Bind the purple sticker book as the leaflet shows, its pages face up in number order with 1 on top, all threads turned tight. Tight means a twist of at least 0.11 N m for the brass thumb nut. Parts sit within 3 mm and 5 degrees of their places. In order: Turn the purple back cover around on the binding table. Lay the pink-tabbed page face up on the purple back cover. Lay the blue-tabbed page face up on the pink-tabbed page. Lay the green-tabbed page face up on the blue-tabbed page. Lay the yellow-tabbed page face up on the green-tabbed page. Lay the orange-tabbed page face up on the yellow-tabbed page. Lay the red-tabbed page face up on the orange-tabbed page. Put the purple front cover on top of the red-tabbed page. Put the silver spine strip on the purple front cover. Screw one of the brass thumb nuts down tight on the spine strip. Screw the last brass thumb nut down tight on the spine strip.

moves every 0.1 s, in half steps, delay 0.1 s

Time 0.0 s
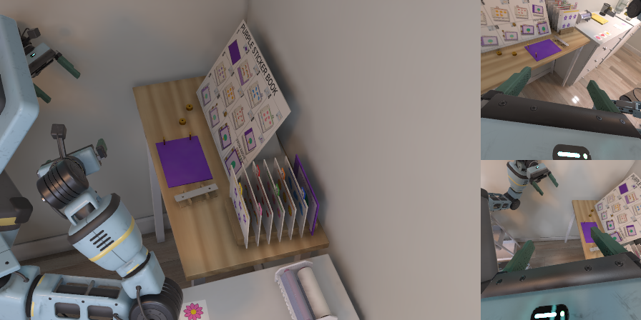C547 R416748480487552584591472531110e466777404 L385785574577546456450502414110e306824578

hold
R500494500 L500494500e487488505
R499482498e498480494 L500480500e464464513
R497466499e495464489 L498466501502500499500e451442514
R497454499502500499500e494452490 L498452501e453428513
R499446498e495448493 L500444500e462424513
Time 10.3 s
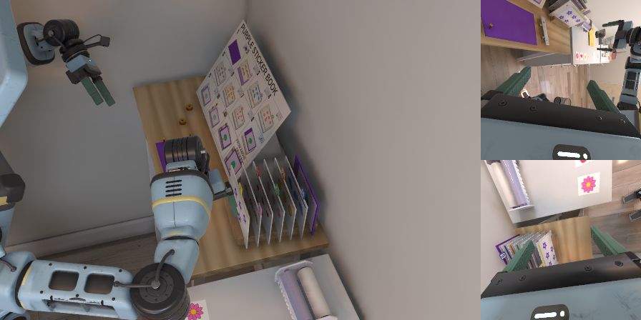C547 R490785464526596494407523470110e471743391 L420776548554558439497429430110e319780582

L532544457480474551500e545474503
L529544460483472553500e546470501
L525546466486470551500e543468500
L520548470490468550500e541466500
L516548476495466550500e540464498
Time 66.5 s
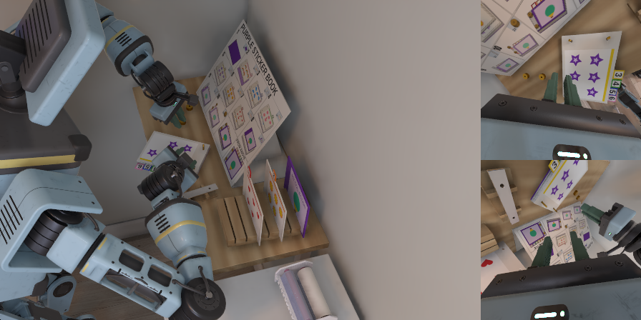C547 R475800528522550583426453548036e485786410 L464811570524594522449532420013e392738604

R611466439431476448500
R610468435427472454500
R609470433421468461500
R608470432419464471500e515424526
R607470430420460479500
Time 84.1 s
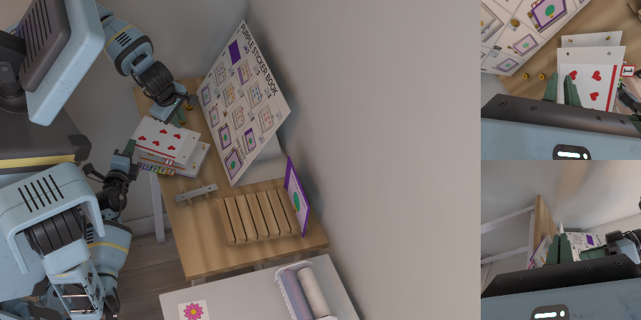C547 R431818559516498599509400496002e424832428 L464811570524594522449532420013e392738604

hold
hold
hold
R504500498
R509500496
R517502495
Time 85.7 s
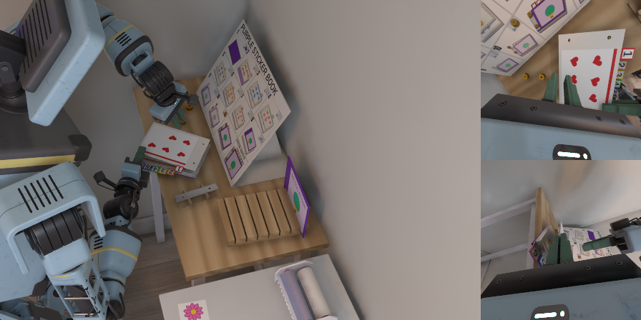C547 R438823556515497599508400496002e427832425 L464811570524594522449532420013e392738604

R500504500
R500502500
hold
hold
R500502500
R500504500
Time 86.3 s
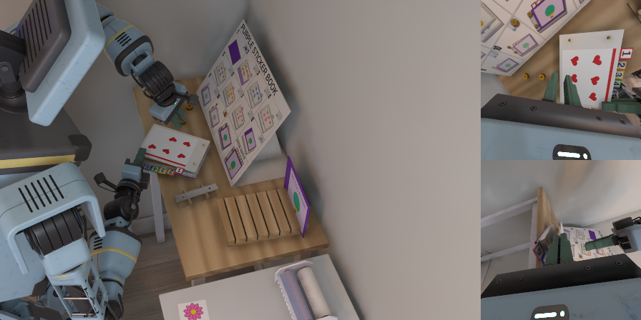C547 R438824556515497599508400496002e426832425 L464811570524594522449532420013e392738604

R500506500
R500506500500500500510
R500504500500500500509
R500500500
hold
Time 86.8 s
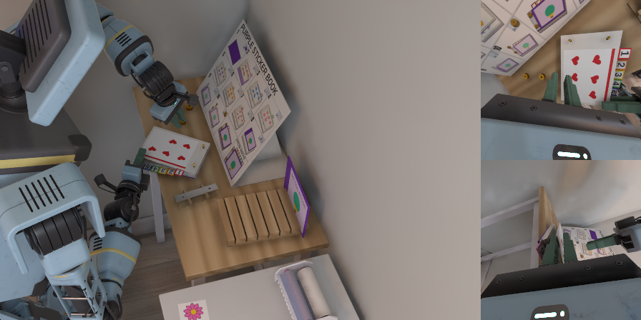C547 R438825556515497599508400496011e425832425 L464811570524594522449532420013e392738604

R497498499
R490498496
R478500494
R461498490
R450494484e463502485
R451484481e471500482
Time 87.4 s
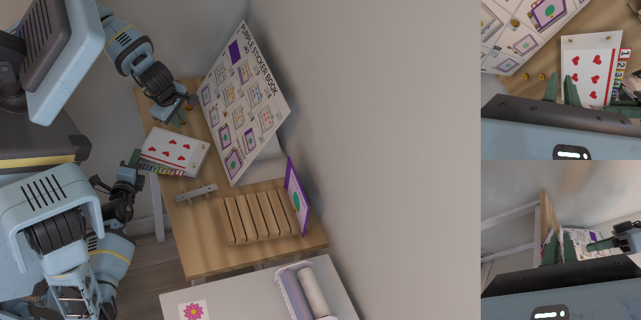C547 R433825555515497599508400496011e421832424 L464812570524594522449532420013e392738604

R464474480499500498500
R496460476497498488500
R532452472493496479500
R570448465487496469500
R594450459479494461525
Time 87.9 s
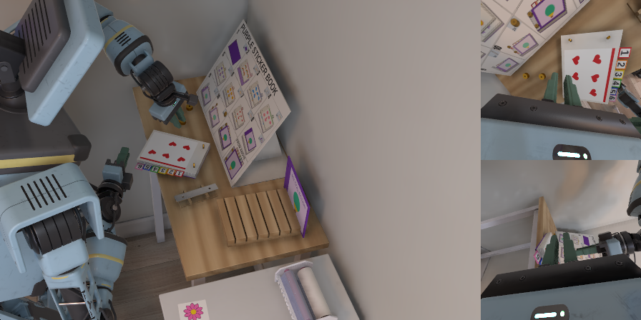C547 R429816549514499599500400498011e427831418 L464811570524594522449532420013e392738604

R606454458470496454500e674416476
R610456457460498451500e649402478
R614460455453496448500e625396479
R614466455447494446500e603394483
R613470453445492445500e586394488
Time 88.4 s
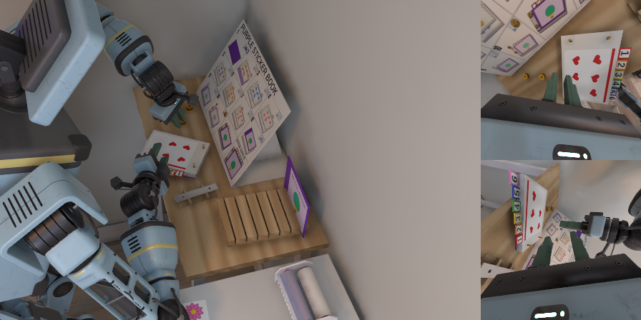C547 R457804536515524596458414528036e469808411 L464811570524594522449532420013e392737604

R611474454443490446500
R615478453437486446500
R618478451431484448500
R619482448425478455500
R620484446420474459500
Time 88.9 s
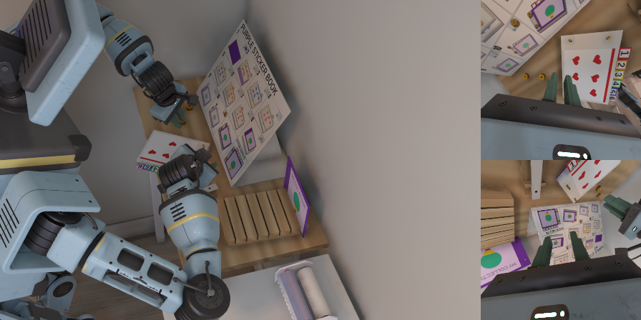C547 R489797523529563572421473555036e489777409 L464811570524594523449532420013e392737604

R620482444420468468500
R616480446417464478500
R614478446419460486500e518432555
R614474446423458493500e514430559
R610470448436458498500e507444549
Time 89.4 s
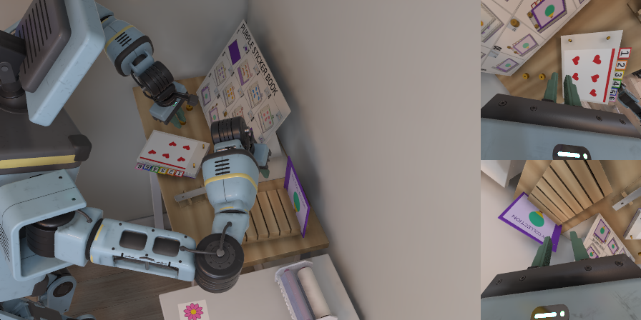C547 R521792508535591521407530524036e496757420 L464812570524594523449532420013e392738604

R605470450451458503500
R587486460466464507500
R567502472480472508500
R538518487490482508500
R515526494494492507500
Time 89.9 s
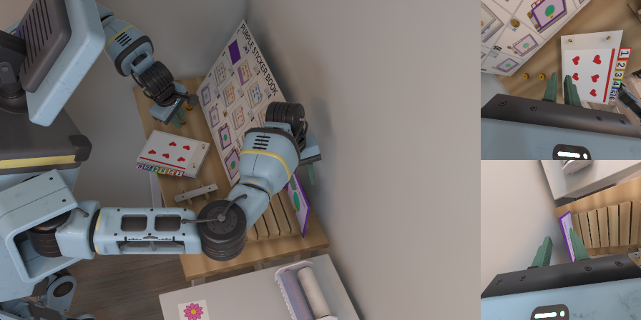C547 R547787496528596493406526478036e497747431 L464811570524594523449532420013e392738604

R502520499497498503500
R500506500
hold
hold
R502510499498500505481
R503522497496500512500
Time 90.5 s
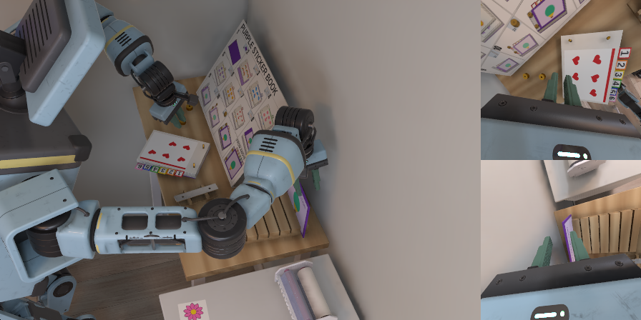C547 R548790495525596492406522474036e497748432 L464811570524594522449532420013e392738604

R502538495495500519500
R503548492493500525500
R503546492495500524500
R501536493496500517500
R500524496
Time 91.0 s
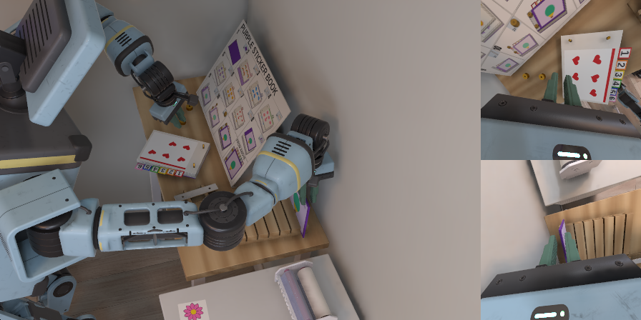C547 R549800493507599487404504474017e497752440 L464812570524594522449532420013e392738604

R501514497
R500506500500500500500
hold
R500500500
R500500500500500500483
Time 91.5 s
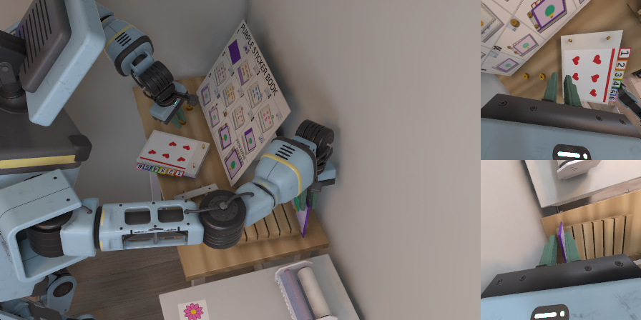C547 R549804492504599486404500474017e497753442 L464811570524594522449532420013e392738604

hold
hold
hold
hold
hold
R500490500
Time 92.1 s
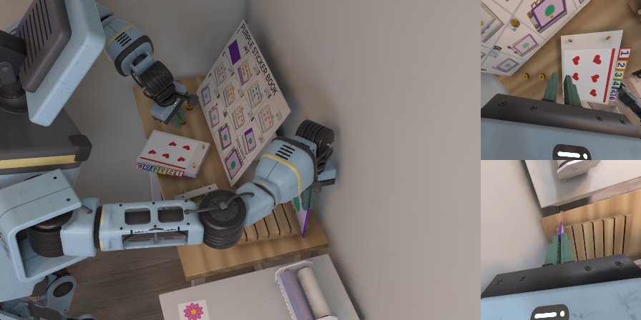C547 R549804492504599486403500474003e497753442 L464811570524594522449532420013e392738604

R498478496
R498458486501498497500e499476472
R494440470504498494500
R482422457511496495500
R469412450519494499500
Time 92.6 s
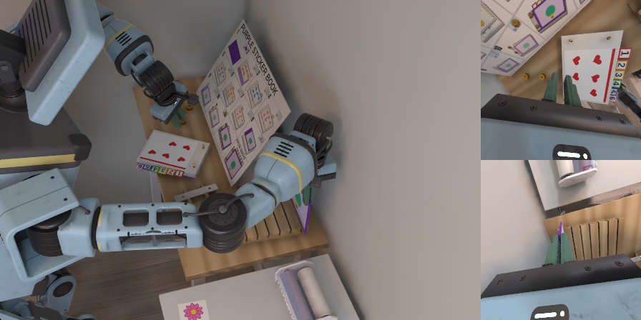C547 R548793488507599488404504473003e497749436 L464811570524594522449532420013e392737603

R452406457530498505500
R432410472541506511500
R412430491552524515500e475502391
R399454507557542522500e468512390
R392484527555554529500e463524401
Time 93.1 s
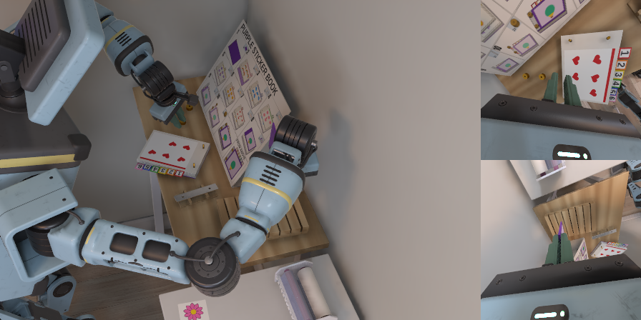C547 R531771481502597524401506485003e493746408 L464811570524594522449532420013e392737603

R390516543553560534500e459532411
R394534557548558537500e461528425
R400552563542554534500e467524447
R408562566537548532500
R415562566535544531500
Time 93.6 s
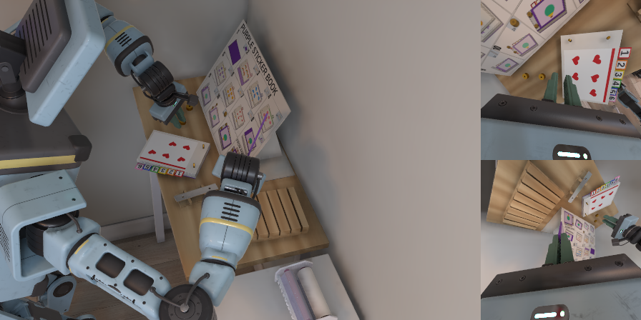C547 R502779494501577563409474533003e483753387 L464811570524594522449532420013e392738604

R421564565530538531500
R425562564529534527500
R428560562526530526500
R432554561525526524500
R430554561527524523500
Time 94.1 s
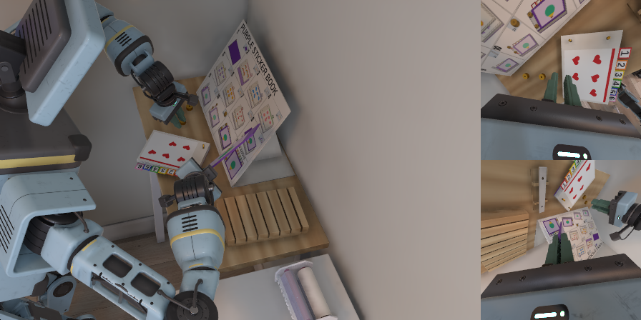C547 R482796511507559580435442548003e483763388 L464811570524594522449532420013e392738604

R427554565528524525500
R425552570529522529500
R422552573532522530500
R417550577534522529500e416650565
R414542579535518531500
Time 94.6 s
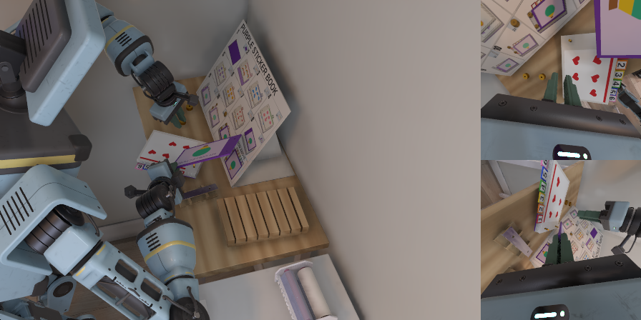C547 R461810530513537592464415539003e477796404 L464812570524594522449532420013e392738604

R411534582538514534500
R409524583539510536500
R411512578539506536500e347584559
R418502573537504532500e352558557
R440502555528502525500
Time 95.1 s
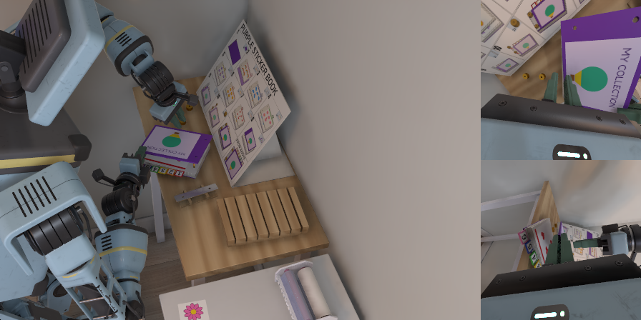C547 R438816552516508598499400508003e441828421 L464812570524594522449532420013e392737604

R466508533519500516500
R488512514509498507500
R503512501503500503500
R506506498
R502504499
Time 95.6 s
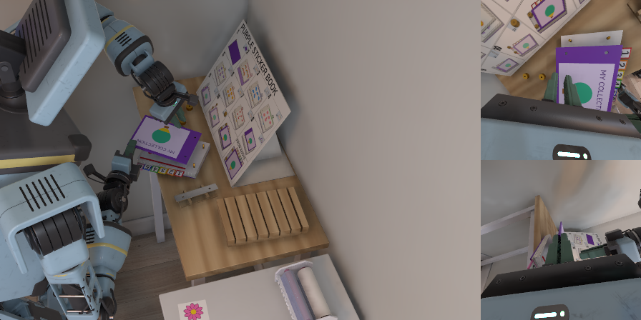C547 R432818558516497599510401495003e421832428 L464811570524594522449532420013e392737603

hold
hold
R506500498
R511500495
R518500492501498497500
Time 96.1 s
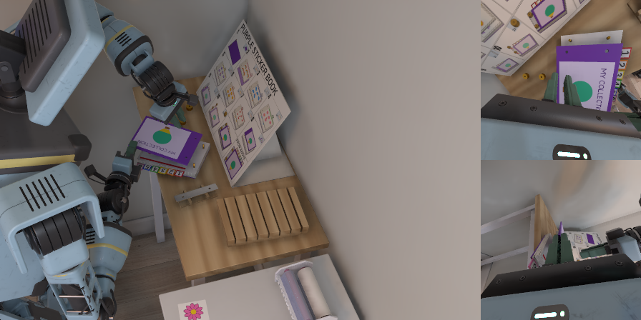C547 R432819558516497599510401496003e422832427 L464811570524594522449532420013e392737604

R522500491
R522500491
R518502491
R510506494
R506510498
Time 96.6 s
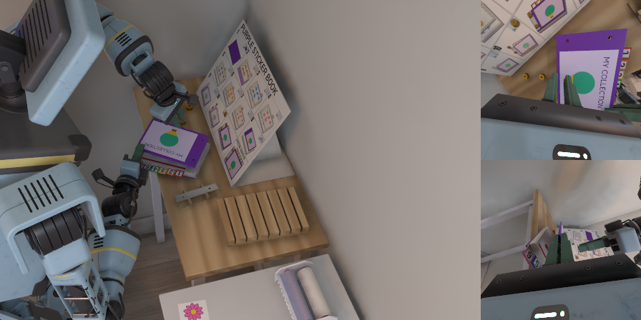C547 R438819555515497599509401495003e427832425 L464811570524594522449532420013e392737604

R502512499
R500510500
R500510500
R500510500
R500508500
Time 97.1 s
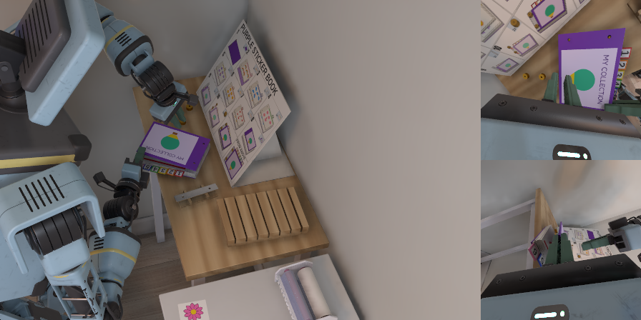C547 R438822555515497599509401495003e426832424 L464811570524594522449532420013e392737604

R502506499
hold
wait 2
R500502500
hold
R498502501
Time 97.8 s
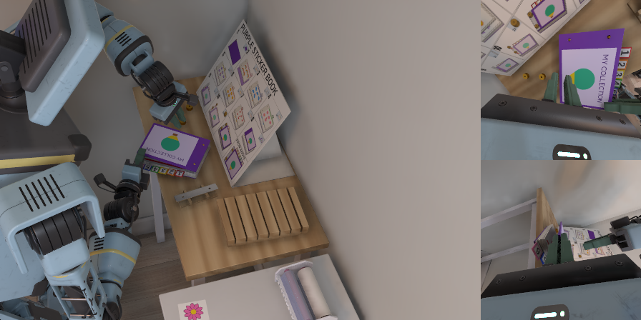C547 R438823555515497599509400495003e425832424 L464811570524594522449532420013e392737604

R498502501
R500502500
R502502499
hold
R500502500500500500510
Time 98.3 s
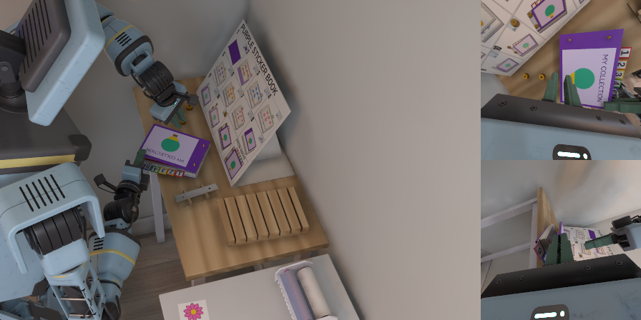C547 R438824555515497599509401495003e424832424 L464811570524594522449532420013e392737604

R500500500500500500509
R500500500
hold
R497500499 L501500497500498500500
R490500498 L501500482497490497500
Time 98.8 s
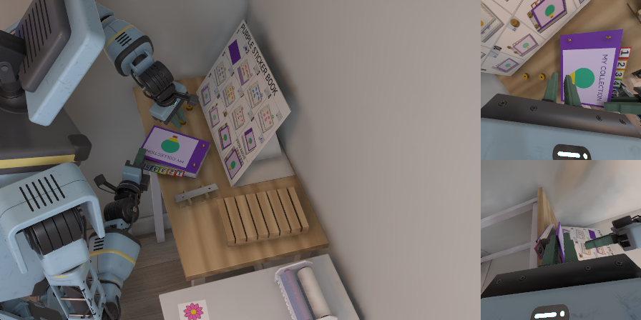C547 R438824555515497599509401495012e424832424 L464811570524594522449532420013e392737604

R478498494 L502502458493478494500
R460496488 L504504425486462488500
R450492484 L507504396480448482500e549514460
R449484482 L508504378475440482500e556514451
R458478483 L508504373473436483523
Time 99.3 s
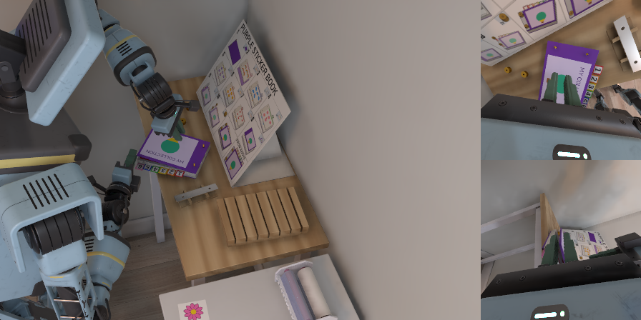C547 R430823553515497599509401495012e417832422 L465812554526595520476526407013e400740598

R471474486 L507506376475436482500
R482474492e502498495 L508512382475440482500
R492484497 L506520404479452485500
R499496498 L504528436485468491500
L503528466491482495500
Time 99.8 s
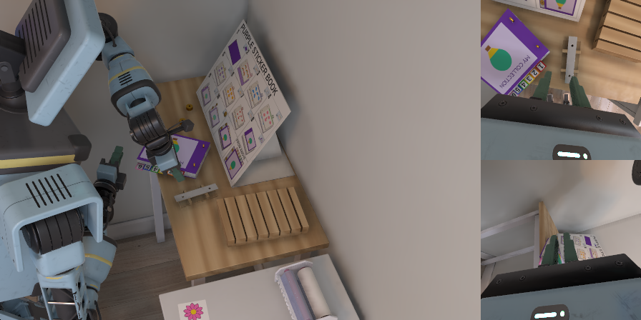C547 R423817550515497599509400495012e414832419 L466815523531594514532504405036e414747582

L502522488
L499512498
hold
hold
L501500502
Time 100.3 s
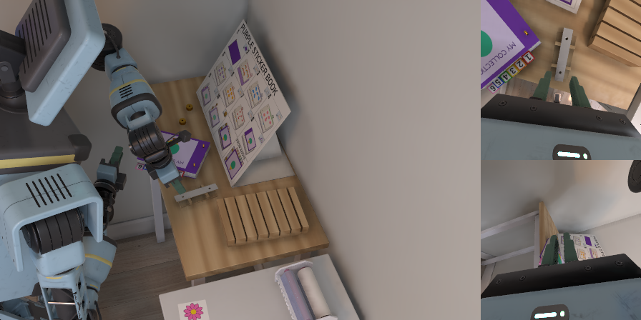C547 R423818550515497599509401495012e414832419 L467820518532594513539500408036e416751579

L501502502
L501508502
L500518500500498500497
L500530500
L502536499500498500500
L503536501
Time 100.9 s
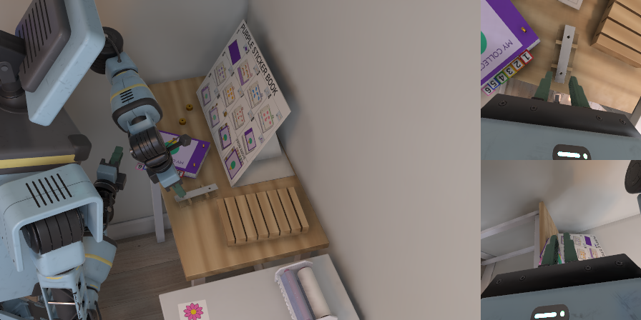C547 R423818550515497599509401495012e414832419 L467825518531594513540500408033e416754578

L500534500e503512492
L500526500
L500518500
L500512500
L500506500
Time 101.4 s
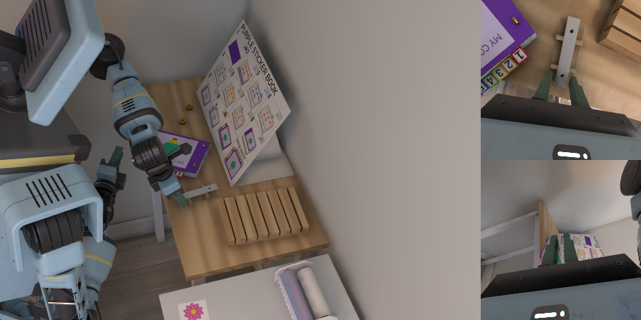C547 R423818550515497599509401495012e414832419 L467832518531594513540499409033e416758577

hold
hold
L500500500502500499480
hold
hold
hold
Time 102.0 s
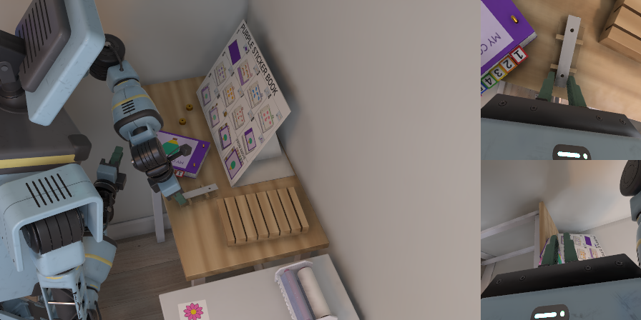C547 R423818550515497599509401495012e414832419 L467832518532594514540500409022e416758577

hold
hold
L500488500
L500476500498498501500
L499462503498492501500
L499452509498482501500
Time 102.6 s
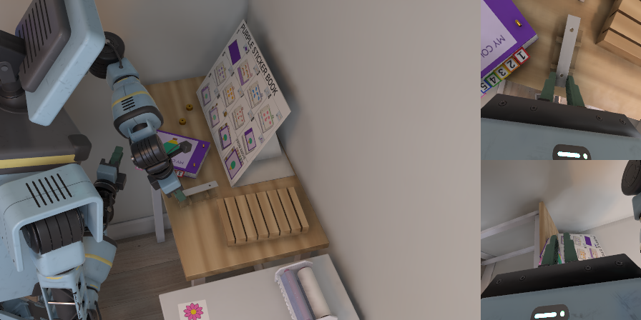C547 R423818550515497599509401495012e414832419 L467829518531594514542499409021e416757577

L500450526498460501500
L500456548498436501500
L499472572500420500500e493488514
L499488587503416501500e490494517
L498504574503432501500
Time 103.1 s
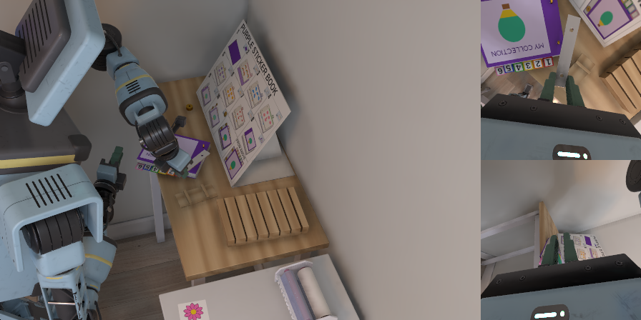C547 R423818550515497599509401495012e414832419 L467818531520594527582499443021e415752580

L498514553503454501500
L499514529502476499500
L499512509
hold
L502502499
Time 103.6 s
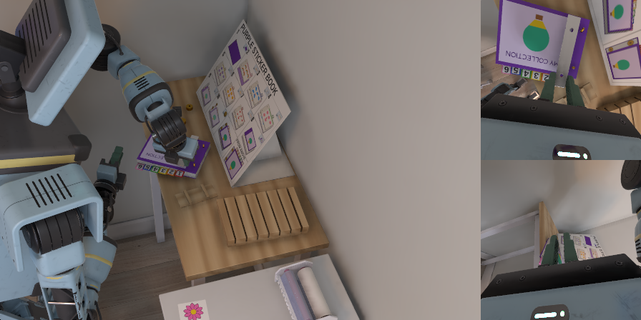C547 R423818550515497599509401495012e414832419 L467821541510594533595500470021e413754582

hold
L500500500
L500500500
L503502503
L508504503
L515508505
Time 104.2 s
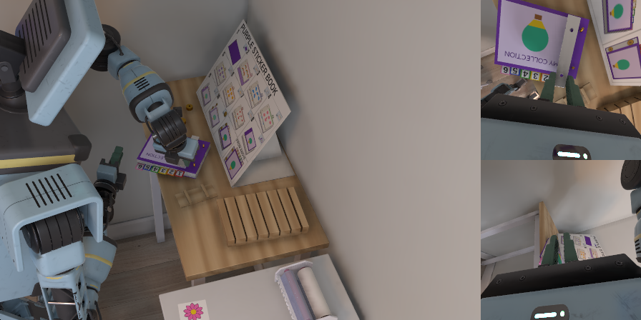C547 R423818550515497599509401495012e414832419 L467821541511594533595500470021e414755582

L521512509
L524514510
L524514510
L518512508
L512512504500498500500
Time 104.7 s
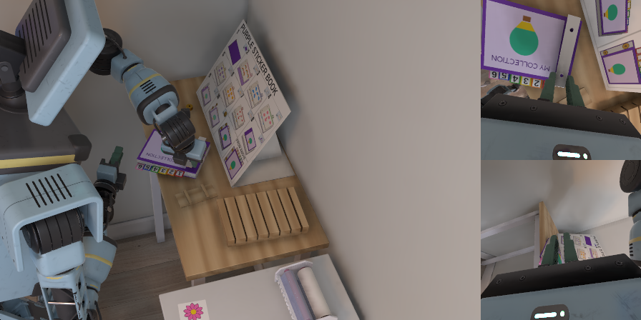C547 R423818550515497599509401495012e414832419 L473824543510594533595500470021e415756580

L507512501
L503510501
L501510502
L500510500
L500506500
